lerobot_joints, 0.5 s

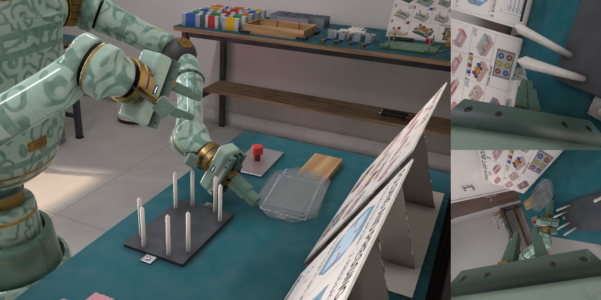R joints 68 36 -42 93 114 -75 81, 592 -90 286, 30 82 -49, -16 -46 -87, 24. L joints 73 26 -101 82 1 -48 31, 658 74 37, 87 -28 -41, -43 -2 -90, 0. Torso joints 302. Base. Camera 983 -849 583, -36 84 -41, 92 40 2
{"right_j1.pos": 68.3, "right_j2.pos": 35.9, "right_j3.pos": -42.0, "right_j4.pos": 92.9, "right_j5.pos": 114.2, "right_j6.pos": -74.9, "right_j7.pos": 81.2, "right_grip.pos": 22, "left_j1.pos": 73.1, "left_j2.pos": 25.7, "left_j3.pos": -101.1, "left_j4.pos": 82.1, "left_j5.pos": 0.8, "left_j6.pos": -48.3, "left_j7.pos": 31.0, "left_grip.pos": 0, "t1.pos": 301.7, "forward.pos": 0.0, "left.pos": 0.0, "turn_left.pos": 0.0}

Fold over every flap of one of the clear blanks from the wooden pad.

{"right_j1.pos": 68.5, "right_j2.pos": 35.9, "right_j3.pos": -42.0, "right_j4.pos": 93.0, "right_j5.pos": 114.3, "right_j6.pos": -75.0, "right_j7.pos": 81.4, "right_grip.pos": 22, "left_j1.pos": 68.5, "left_j2.pos": 26.2, "left_j3.pos": -98.2, "left_j4.pos": 83.1, "left_j5.pos": -17.2, "left_j6.pos": -55.5, "left_j7.pos": 40.2, "left_grip.pos": 0, "t1.pos": 300.6, "forward.pos": -0.1, "left.pos": 0.0, "turn_left.pos": 0.0}
